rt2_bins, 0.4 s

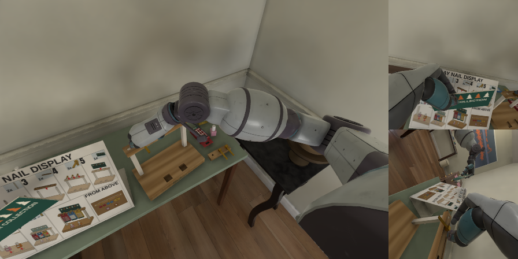R 544 -1 1035, 57 24 -78, -25 96 11, 9, tips 22 37 153, 24 77 154, 9 55 81. L 406 393 1059, 22 -70 -68, -95 -31 1, 0, tips 23 -51 153, 25 -69 154, 9 -56 79. Base. Camera 141 -30 1510, 60 -25 -76, -38 -92 0

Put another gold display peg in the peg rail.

0 112 84 139 128 128 124 235 127 128 128 128 129 128 128 129 134 128 128 128 128 128 128 255 128 128 128 128 128 128 128 128 128 128 128 128
